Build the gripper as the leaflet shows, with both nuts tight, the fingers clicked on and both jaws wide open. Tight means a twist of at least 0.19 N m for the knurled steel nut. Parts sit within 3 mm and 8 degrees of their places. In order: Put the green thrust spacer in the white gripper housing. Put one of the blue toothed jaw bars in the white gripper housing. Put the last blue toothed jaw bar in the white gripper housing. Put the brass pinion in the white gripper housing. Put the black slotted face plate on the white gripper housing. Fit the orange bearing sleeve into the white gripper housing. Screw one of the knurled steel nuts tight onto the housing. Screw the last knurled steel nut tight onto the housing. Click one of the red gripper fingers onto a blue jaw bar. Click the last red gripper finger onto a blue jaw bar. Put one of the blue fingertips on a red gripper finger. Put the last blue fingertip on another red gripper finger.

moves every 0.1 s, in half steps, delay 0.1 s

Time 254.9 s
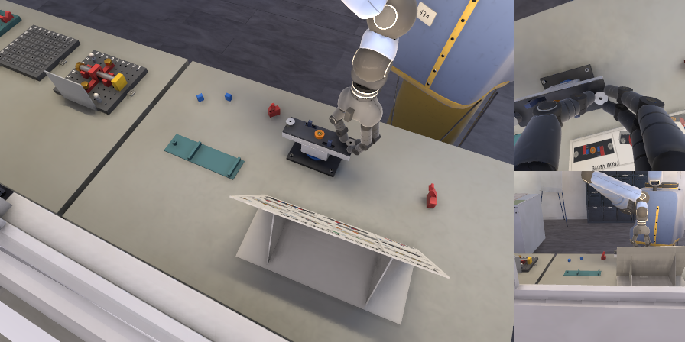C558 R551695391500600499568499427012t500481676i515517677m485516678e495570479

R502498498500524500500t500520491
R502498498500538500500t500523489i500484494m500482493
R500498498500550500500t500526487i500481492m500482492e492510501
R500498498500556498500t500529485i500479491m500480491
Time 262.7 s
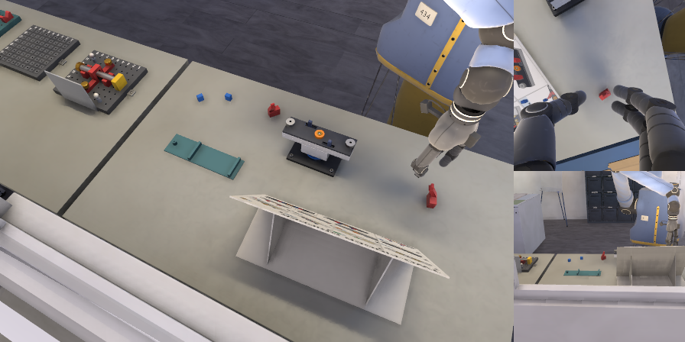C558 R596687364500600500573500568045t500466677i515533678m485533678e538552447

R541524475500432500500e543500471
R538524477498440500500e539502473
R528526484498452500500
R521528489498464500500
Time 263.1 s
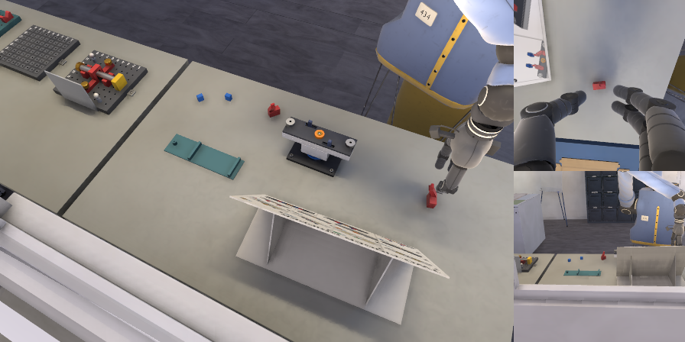C558 R604693359500600500535500594045t500466677i515533678m485533678e547552441

R513528492500478500500
R508522497500490500500
R504512500
R502504502
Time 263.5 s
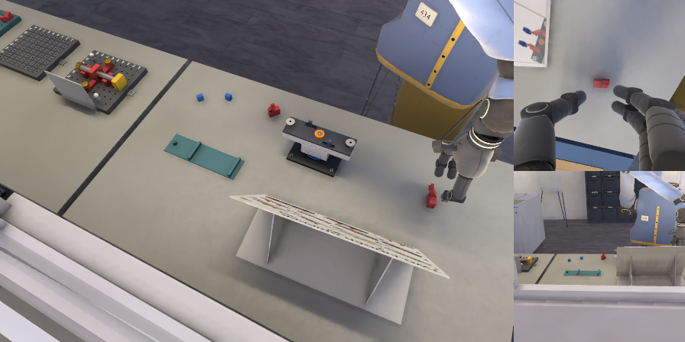C558 R606698358500600500525500597045t500466677i515533678m485533678e549555437

hold
hold
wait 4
R500498502
hold
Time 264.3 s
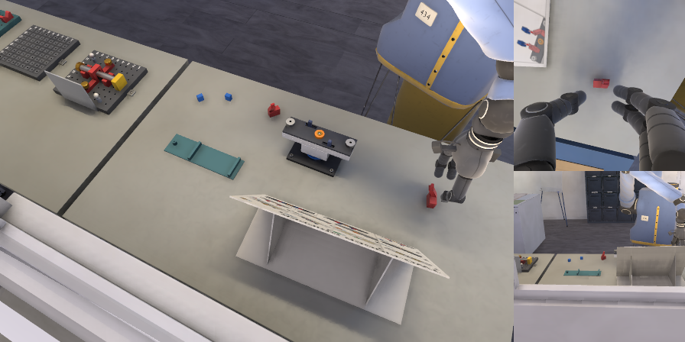C558 R606698358500600499525501597045t500466677i515533678m485533678e549555438

hold
R500500502
R500512502500498500500
R498526502
R498546502
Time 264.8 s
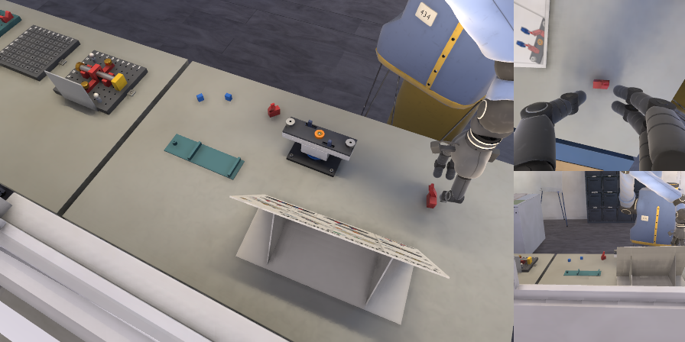C558 R605699358500600499524501597045t500466677i515533678m485533678e548555437

R500560502e495532472
R502560500
R502550502
R502536502
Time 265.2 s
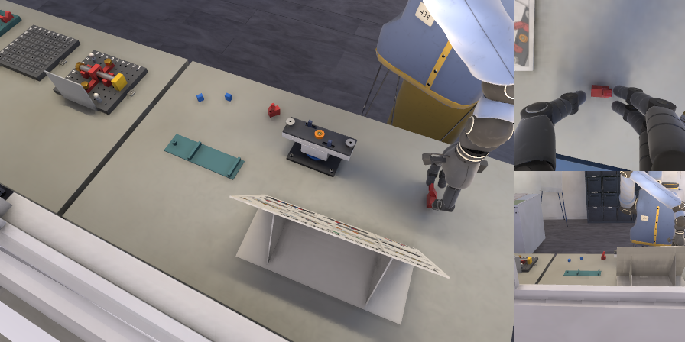C558 R605711358500600500524500597045t500466677i515533678m485533678e548562432

R500524502
R500514502
R502504502
hold
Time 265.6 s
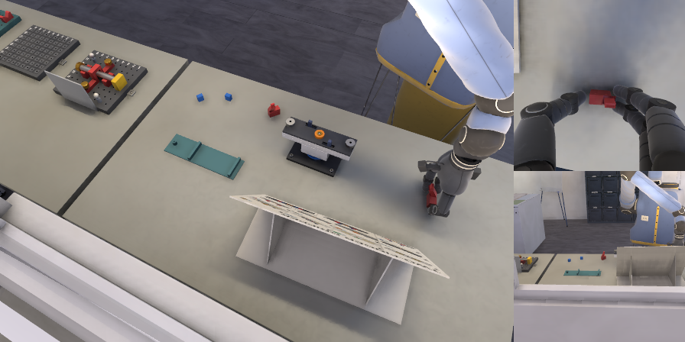C558 R605718358500600500524500597045t500466677i515533678m485533678e547566429

R502498500t500504500i500496500m500496500
Rt500505500i500495500m500495500
Rt500505500m500495500
Rt500505500i500495500m500495500
